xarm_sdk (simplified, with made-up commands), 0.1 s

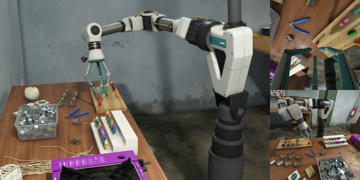R 482 -384 105, -2 35 -94, -99 -12 -2, 29, tips 0 -21 199, 18 11 199, -18 10 199. Base. Camera 895 1190 647, -33 -89 -31, -94 35 0
arm.set_servo_cartesian([482.3, -383.6, 105.0, -178.6, 20.2, -82.7])
arm.set_gripper_position(143)
arm.move_thumb(0.0, -20.9, 199.3)
arm.move_index(18.5, 10.8, 199.4)
arm.move_middle(-18.1, 10.3, 199.1)
base.move(0.0, 0.0, 0.0)

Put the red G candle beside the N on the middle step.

arm.set_servo_cartesian([481.6, -386.1, 86.5, -178.7, 19.9, -89.1])
arm.move_thumb(0.0, -21.8, 200.0)
arm.move_index(18.5, 11.0, 199.4)
arm.move_middle(-18.3, 10.3, 199.1)
